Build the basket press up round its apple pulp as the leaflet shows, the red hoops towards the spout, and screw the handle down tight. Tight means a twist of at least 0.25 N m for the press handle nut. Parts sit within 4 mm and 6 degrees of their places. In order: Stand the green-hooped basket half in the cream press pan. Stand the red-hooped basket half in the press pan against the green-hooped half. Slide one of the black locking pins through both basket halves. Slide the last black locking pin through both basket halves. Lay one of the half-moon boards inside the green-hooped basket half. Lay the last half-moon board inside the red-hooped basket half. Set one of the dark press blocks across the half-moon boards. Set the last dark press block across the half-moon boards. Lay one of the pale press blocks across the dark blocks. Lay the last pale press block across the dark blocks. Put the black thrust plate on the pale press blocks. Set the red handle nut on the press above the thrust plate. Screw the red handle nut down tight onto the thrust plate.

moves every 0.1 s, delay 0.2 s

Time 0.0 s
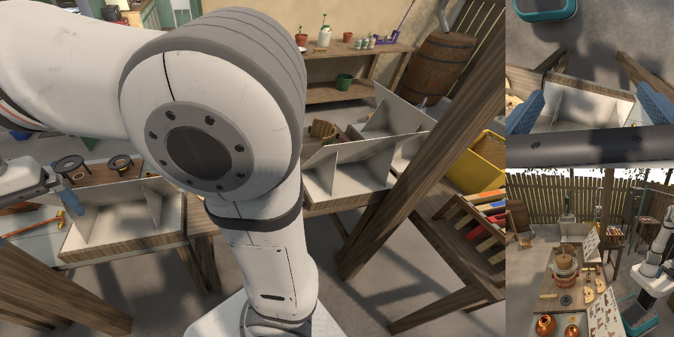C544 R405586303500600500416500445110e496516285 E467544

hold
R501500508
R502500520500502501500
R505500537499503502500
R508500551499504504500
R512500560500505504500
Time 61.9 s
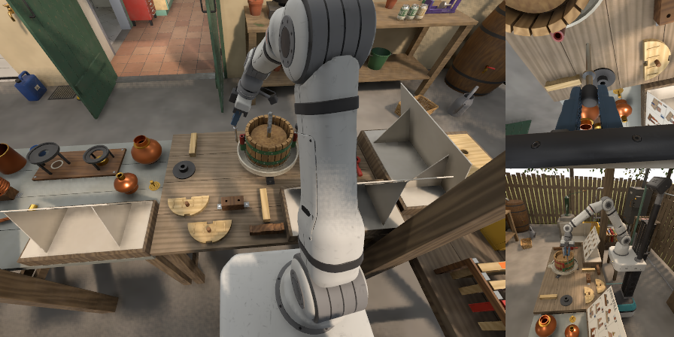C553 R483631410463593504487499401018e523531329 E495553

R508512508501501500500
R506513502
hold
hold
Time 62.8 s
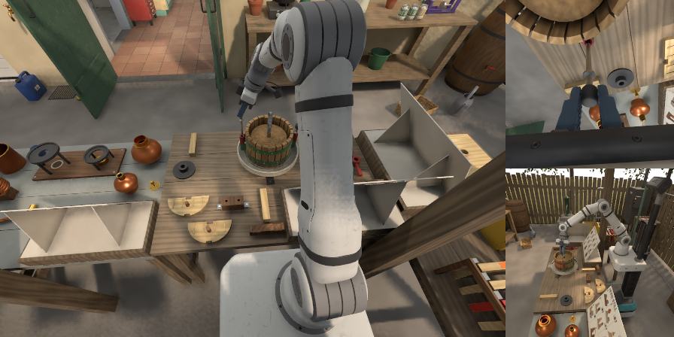C553 R487634417463593507483500402018e524534334 E495553

R500516500
R500517499
R500517499
R500517500
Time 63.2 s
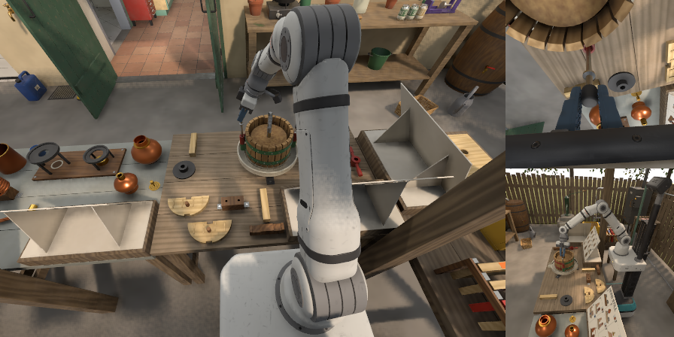C553 R487641417463593506483500402018e523536336 E495553

R500516500
R500516500
R500516500
R500514499
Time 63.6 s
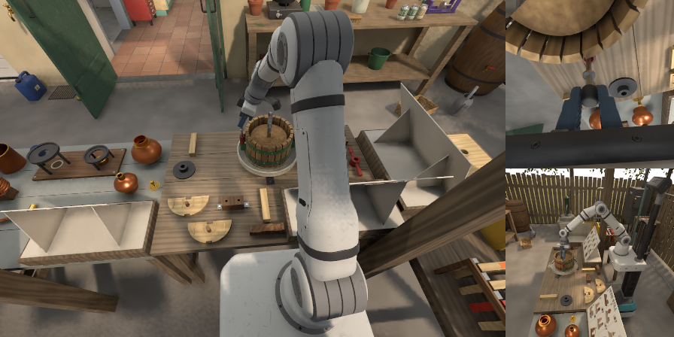C553 R487648417463593506483500402018e522539339 E495553

R500512499
R500510499
R501508500
R501504500
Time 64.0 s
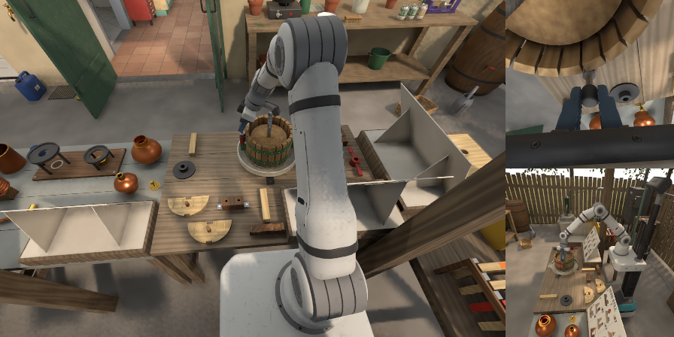C553 R487654417463593507483500402018e522541341 E495553

hold
hold
R500501500500500500511
hold
hold
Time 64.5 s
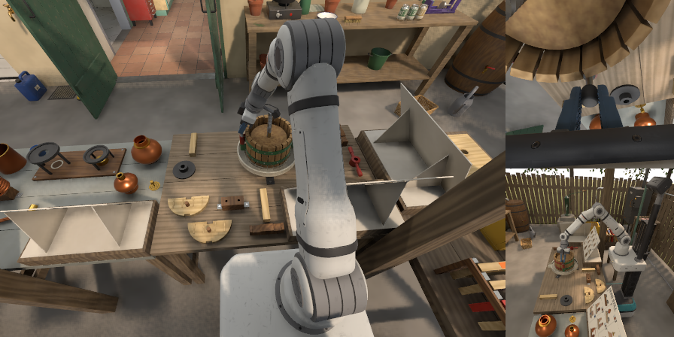C553 R487655417463593507483500402018e522542342 E495553

hold
hold
hold
R502494499
R506484498
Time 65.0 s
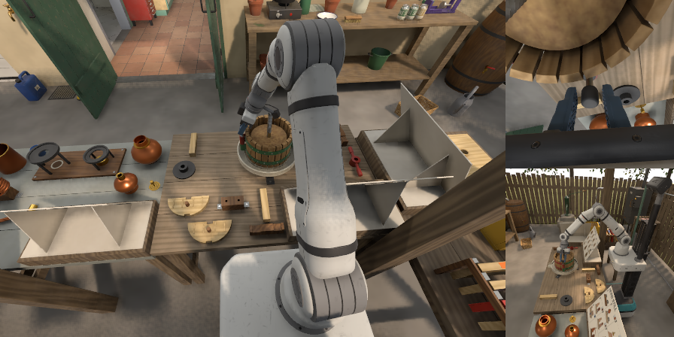C553 R487655417463593507483500402029e522542342 E495553

R510475498
R511470498501499499500
R508471498503496497500
R504474497505492495500
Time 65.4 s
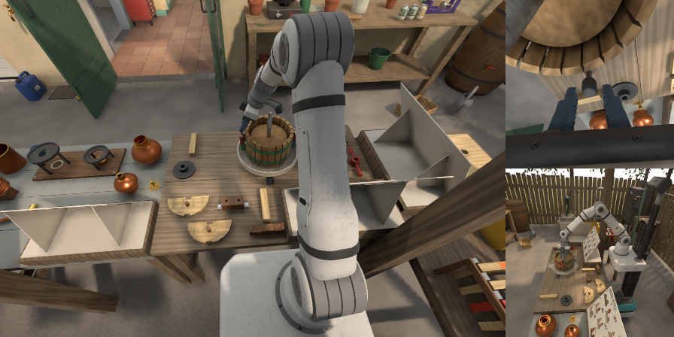C553 R490647417463593507483501401029e524537338 E495553

R495483490509486492500
R483495479514480489500
R472507467518475486500
R466515459519472483500
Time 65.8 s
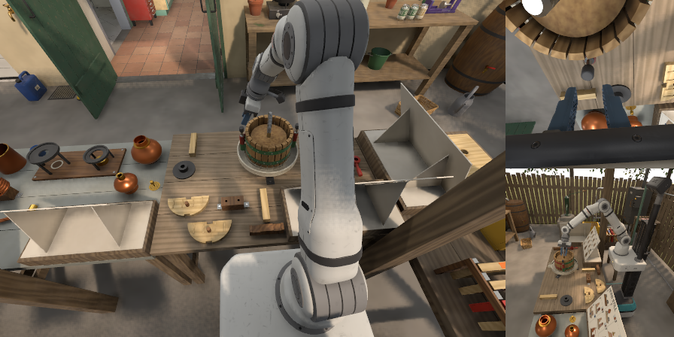C553 R488640412472595513503515401029e522531329 E495553

R465519457518471482500
R467520458515474482500
R471519460512478484500
R475518462509482486500
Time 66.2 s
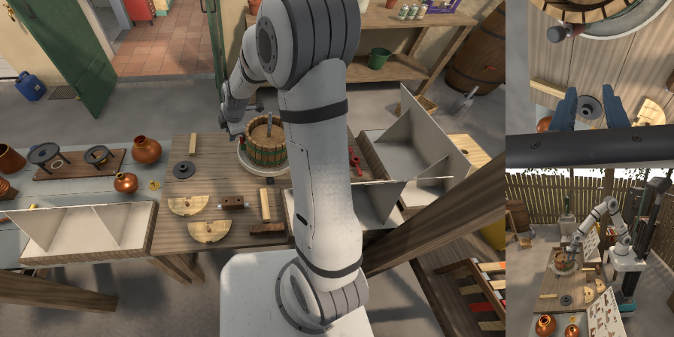C553 R475647395487595529546532417029e512526318 E495553

R479518461507484487500
R481520456506486487500
R482522450505487487500
R483524446503488487500
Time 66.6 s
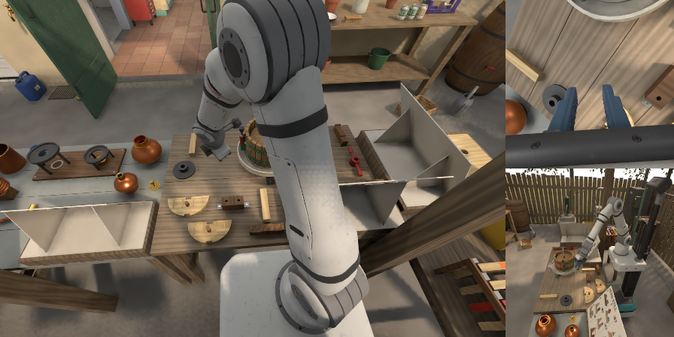C553 R465655377497592538570529435029e502526312 E495553

R484525443502489487500
R486525442501491488500
R488524440500492489500
R490524440499493490500
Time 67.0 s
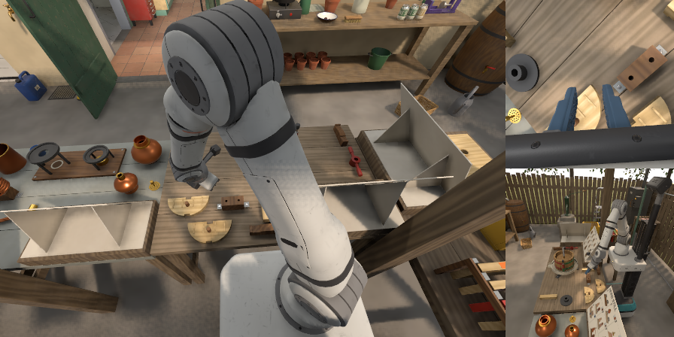C553 R459664357506591542583518448029e493528306 E495553

R492524441498495491500
R494523443498496492500
R496519451498497494500
R497514464498499496500
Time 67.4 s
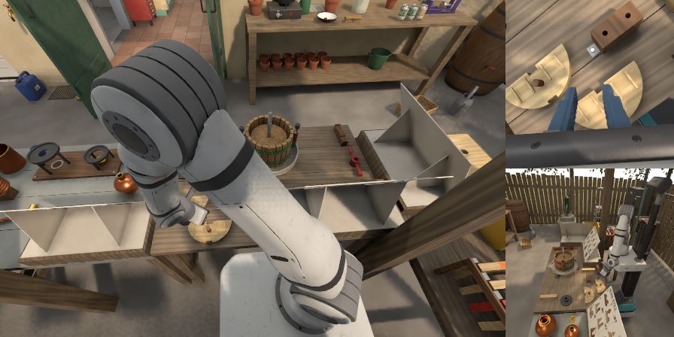C553 R456675329516589542590505456029e475534294 E495553

R498508480498500498500
R499504492
hold
hold
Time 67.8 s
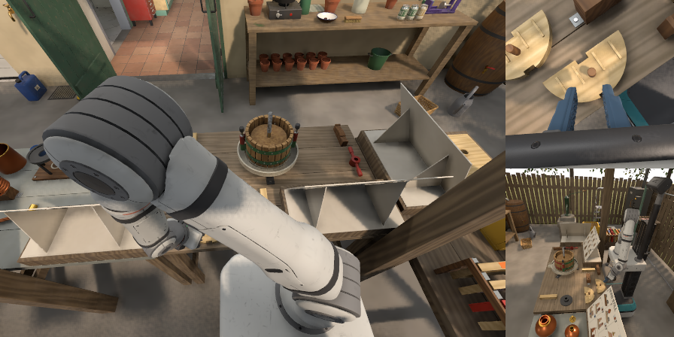C553 R455679319520589541590500457029e470537289 E495553

hold
R502509505500500499503
R505519509
R507526512
R507527513
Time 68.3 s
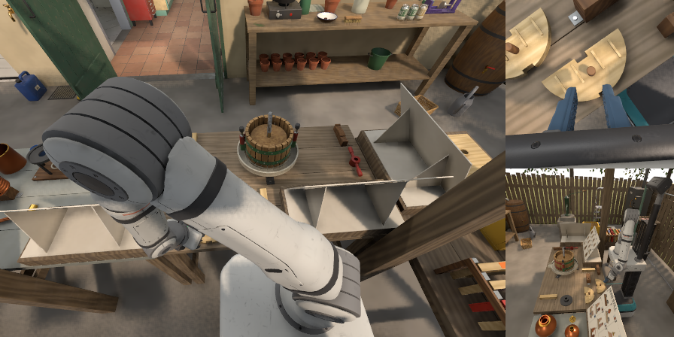C553 R455681321520589541590499457029e467540291 E495553

R506525512
R505522510
R504517508
R503513506
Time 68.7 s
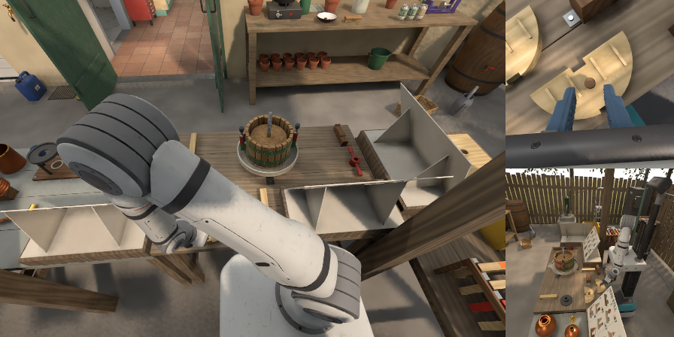C553 R458691325520589541590499457032e462547296 E495553

R502507503
hold
hold
hold
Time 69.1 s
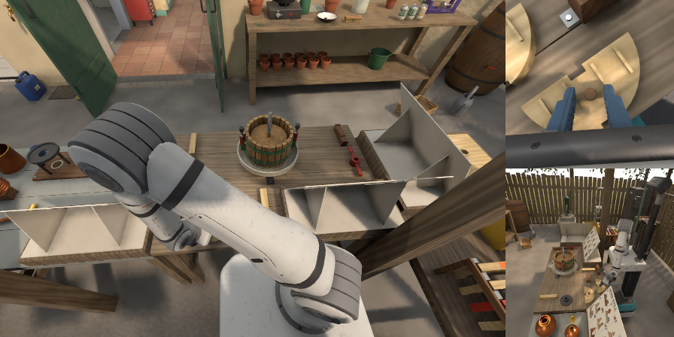C553 R459697327520589541590499457032e460552299 E495553

R500500500499499500468
hold
R500500500500500500500
hold
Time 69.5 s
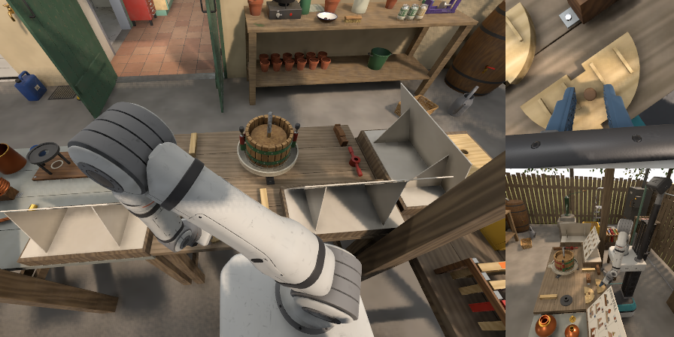C553 R459697327520589540591499458031e460551300 E495553

hold
hold
R500498500
R500489501
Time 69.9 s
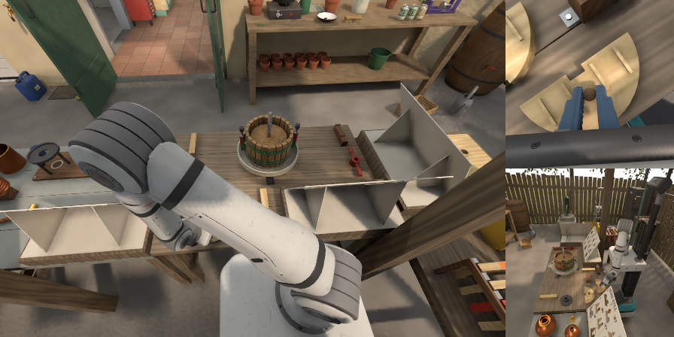C553 R459697327520589541590499457014e460552300 E495553

R502478502
R510472506
R519470511
R529469519
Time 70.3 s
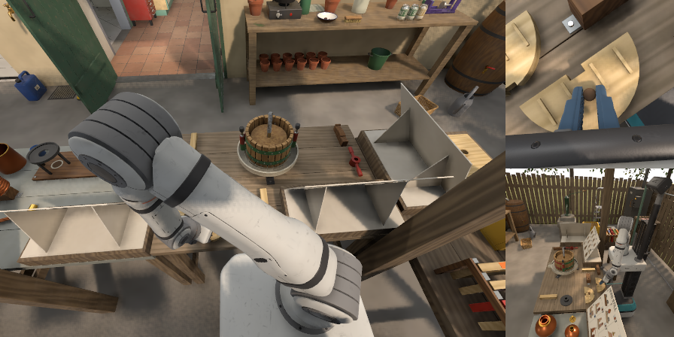C553 R460691328520589540590499457014e463548299 E495553

R535469524
R539469526
R539469527
R538468528
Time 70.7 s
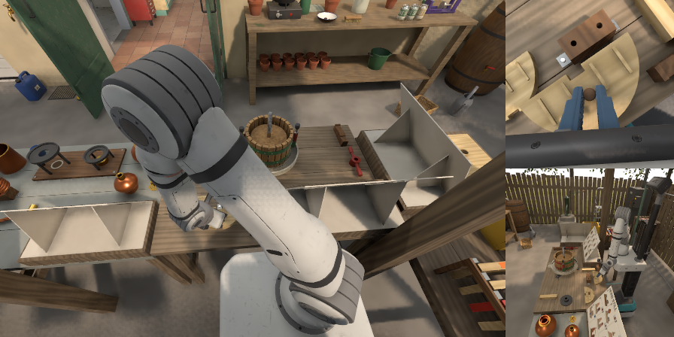C553 R474677338520590540590499457014e481533303 E495553

R536468530
R535468531
R534468531
R533467532
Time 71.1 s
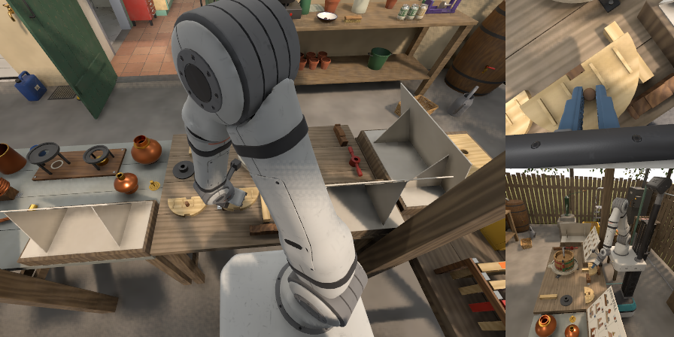C553 R489664350519590540591499458014e501523304 E495553

R531467534
R529468537
R526468539
R524468540
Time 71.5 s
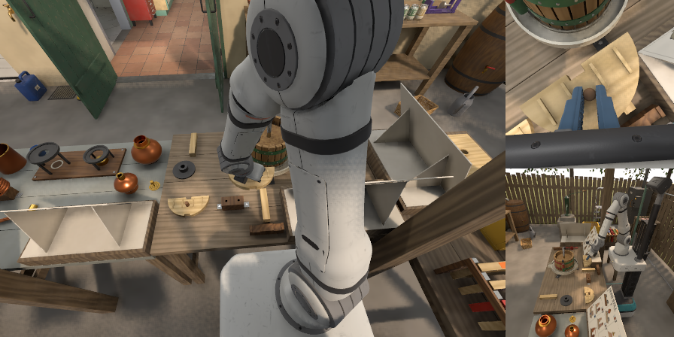C553 R502650364519590540591500457014e516518301 E495553

R521468541
R519469544
R517472546
R517480545
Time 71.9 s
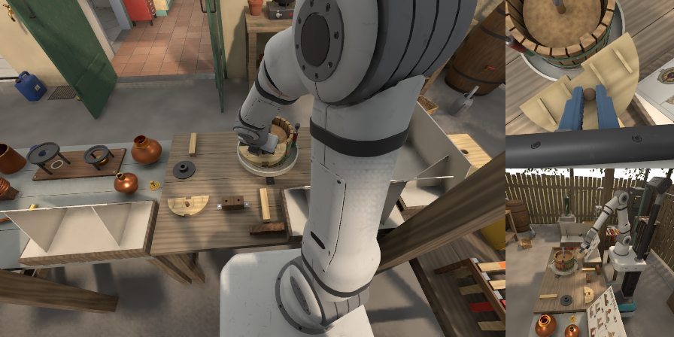C553 R511638382519590540590500457014e523516300 E495553

R516491542
R513508533
R508523522
R503529514501500500500
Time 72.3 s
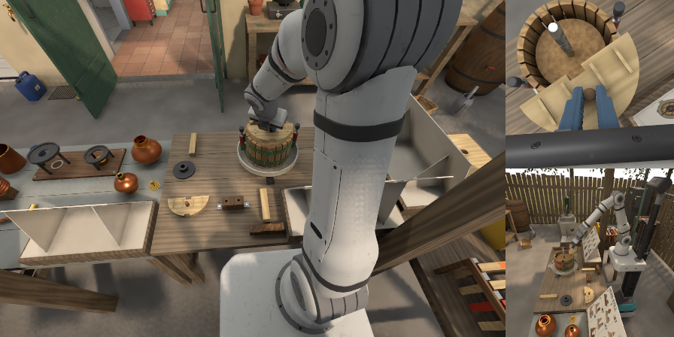C553 R517634399519590540590500457014e525519308 E495553

R500527511
R499520512
R498513513
R499506509
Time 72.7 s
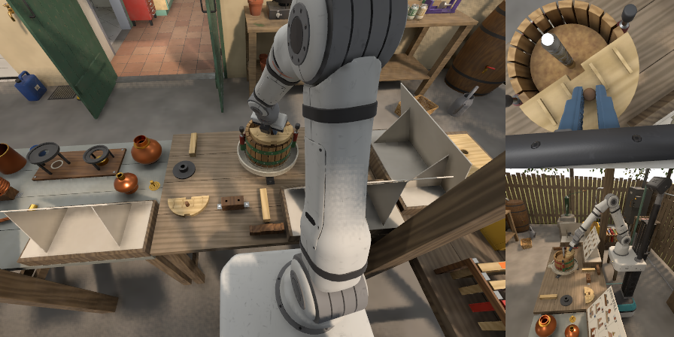C553 R518645405519589540590500457014e523524319 E495553

hold
R500499500
hold
hold
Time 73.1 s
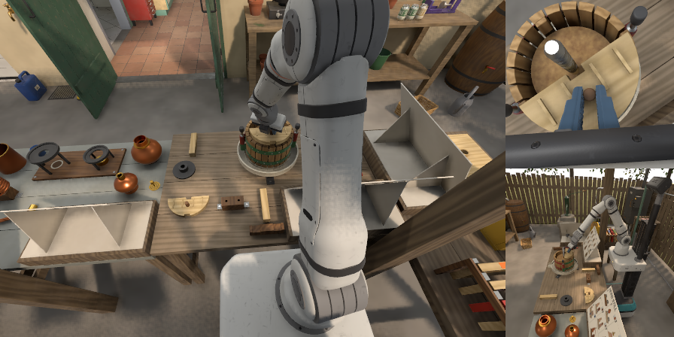C553 R518647407519589541590500457014e522526322 E495553

hold
R499501504
R499504508
R499509507
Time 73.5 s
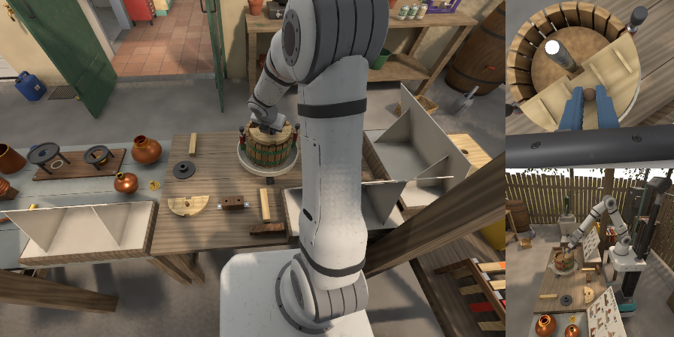C553 R517647408519589541590500457014e522526322 E495553

R499512503
R500514500
R500515500
R500514500
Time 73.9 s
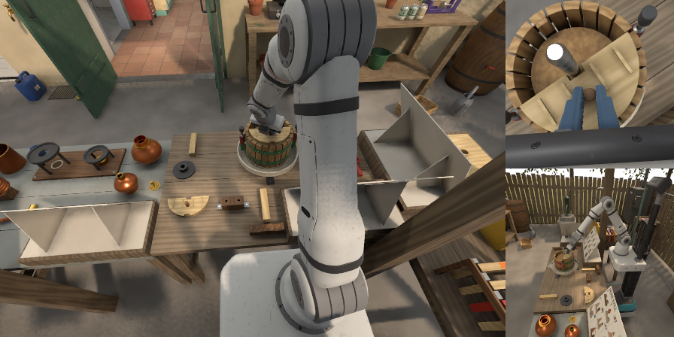C553 R517652410519589541590500457014e521529326 E495553

R500512499
R500509499
R500507500
R500504500
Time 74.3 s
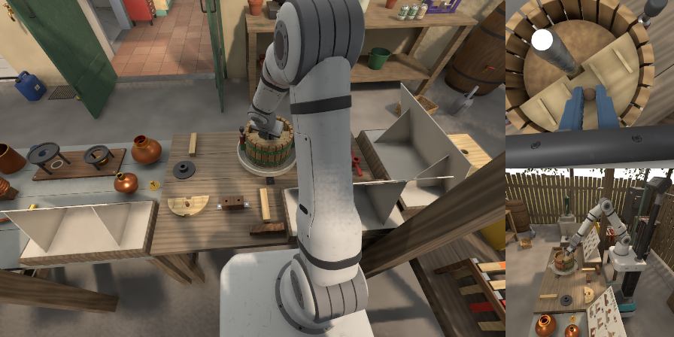C553 R517657410519589541590500457014e520531330 E495553

hold
hold
R500501500500500500510
hold
hold
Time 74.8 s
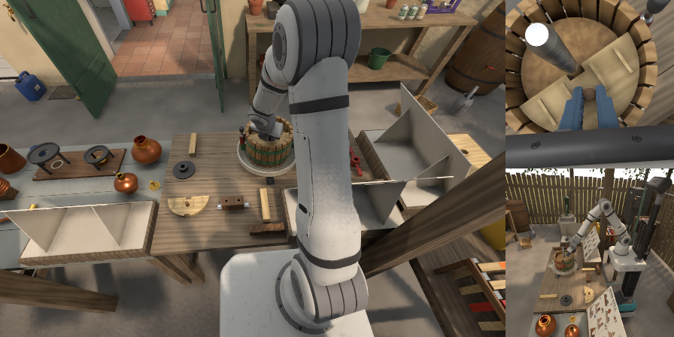C553 R517658410519589541590500457014e520532330 E495553

R500500500
R499494497
R497484493
R494477488
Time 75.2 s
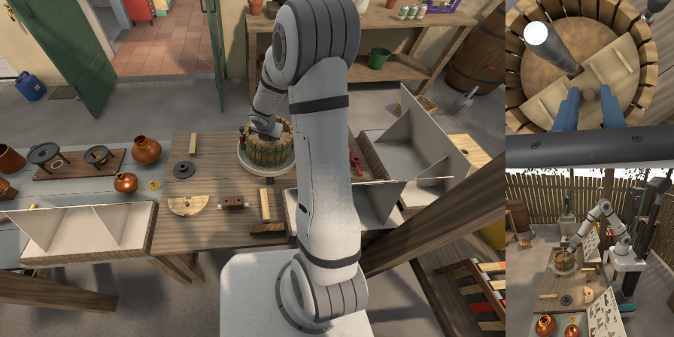C553 R517658409519589541590500457024e520532330 E495553

R492474485
R487481480500499500500
R479494473500497502500
R470505464500496503500
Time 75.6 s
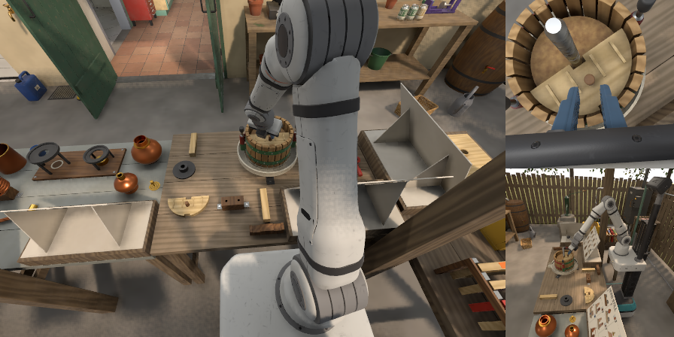C553 R513649403519589541591500458024e520526321 E495553

R463511457500495503500
R458513454501495503500
R455514454500494504500
R454514455499494503500
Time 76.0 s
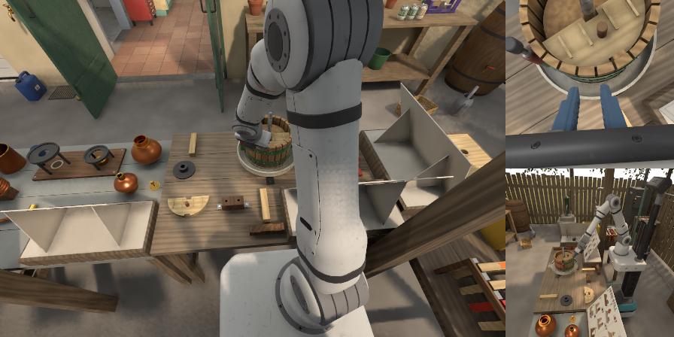C553 R499652386513589543593504464024e515523313 E495553

R453514457499495503500
R450515459499495502500
R447515462498495501500
R445515467497495500500
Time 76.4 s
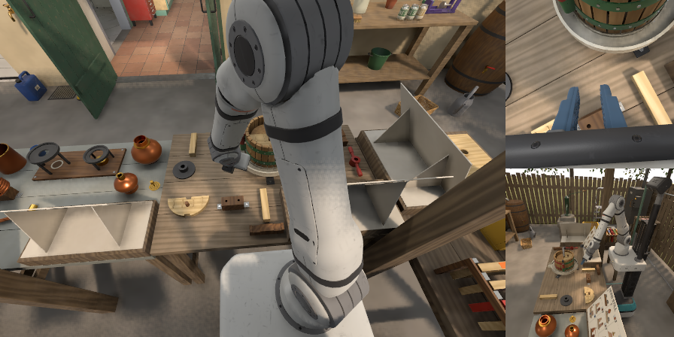C553 R480658368506590543595507471024e505523308 E495553

R443514472495495500500
R441515476494496499500
R439517480494496498500
R441520483494496498500
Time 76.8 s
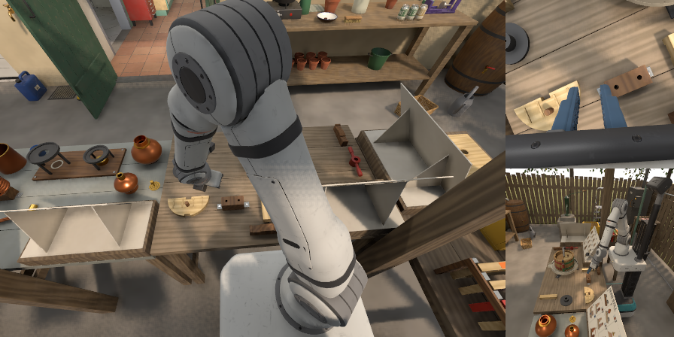C553 R456664356505592539597505477024e491528305 E495553

R447525485494495498500
R460526488495496499500
R475524493496497500500
R489517497498498501500
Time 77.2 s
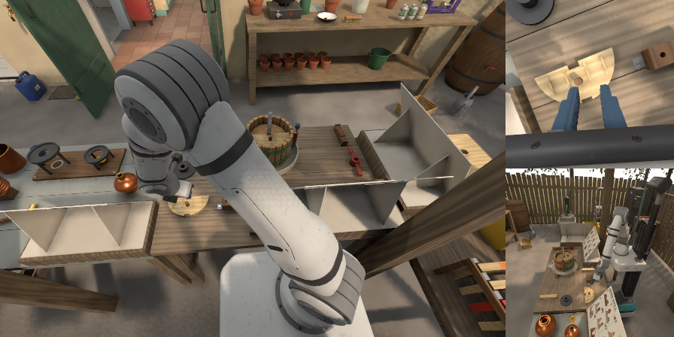C553 R435673349506595532598500483024e475539306 E495553

R497508499
hold
hold
hold
